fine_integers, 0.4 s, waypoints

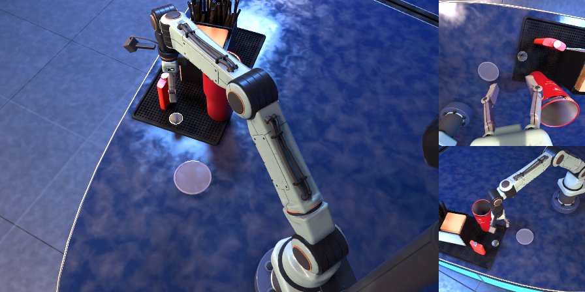R 154 -465 1282, 1 1 -100, -22 -98 -1, 53. Camera 245 156 2028, -17 -50 -85, -96 29 2
15374,-46496,128247,-31135,3414,-63,5299

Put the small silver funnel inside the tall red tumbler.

15202,-50676,113093,-31124,4032,-61,5299
